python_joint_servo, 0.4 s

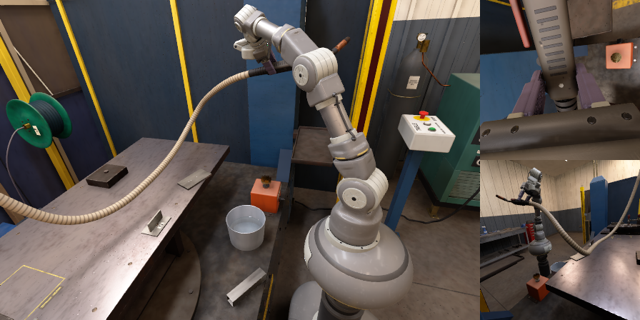R joints 25 26 -19 50 -29 96 -45, 373 -408 783, -31 -53 -79, -6 84 -54, 44. Torso joints 87. Camera 179 644 983, 28 -81 -52, -95 -29 -6
arm.servo_j([0.436, 0.451, -0.335, 0.870, -0.504, 1.683, -0.789])
arm.gripper.move(0.044)
torso.move(0.087)

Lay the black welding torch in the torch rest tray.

arm.servo_j([0.626, 0.348, -0.335, 0.849, -0.466, 1.526, -1.128])
arm.gripper.move(0.034)
